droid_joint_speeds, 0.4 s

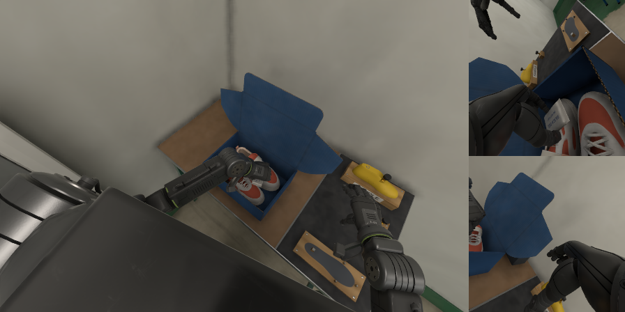R joints -25 19 -5 134 13 -41 3, 409 -175 245, 44 12 -89, 86 23 46, 81, tips 13 -10 103, 18 89 104, 3 90 105, -11 90 102, -24 88 86. L joints 6 22 -31 100 35 -53 -55, 453 82 120, 36 9 -93, -25 97 0, 22, tips 12 -13 104, 12 -60 106, 5 -37 56, -8 -35 50, -18 -34 45. Torso joints 905. Base. Head 25 57. Camera 115 30 781, 49 23 -84, 43 -90 0

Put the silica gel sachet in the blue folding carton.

[0.00, 0.00, 0.00, 0.00, 0.00, 0.00, 0.00, 0.00, 0.000, 0.000, 0.000, 0.000, 0.000, 0.000, 0.000, 0.000, 0.000, 0.000, 0.000, 0.000, 0.000, 0.000, 0.000, 0.04, -0.06, -0.05, -0.36, 0.10, 0.26, -0.21, 0.91, -0.001, -0.013, -0.002, 0.000, 0.011, -0.003, 0.000, -0.003, -0.005, 0.000, -0.003, -0.005, -0.001, -0.002, -0.003, 0.000, 0.000, 0.000, 0.000, 0.00, 0.00]
